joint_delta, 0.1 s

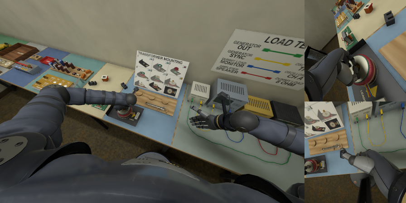R joints 53 75 -82 139 59 -52 125, 343 -150 227, -14 80 -58, 60 -40 -70, 30, tips 86 61 87, 21 106 124, 4 107 125, -13 107 121, -29 103 103. L joints 59 42 -101 101 39 -97 147, 442 286 62, -2 2 -100, -23 -97 -1, 3, tips 18 -33 106, 19 -58 107, 6 -44 72, -10 -40 64, -21 -39 58. Torso joints 855. Base. Head 10 57. Camera 119 11 732, 53 9 -84, 17 -99 0

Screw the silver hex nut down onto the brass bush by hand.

R499498499499497500501499t500500500i500499500m500500500r500500500l501501499 L532557422570381622348497t500495497i501506497m500500497r500500497l501500498 T501 B500500500 E500500
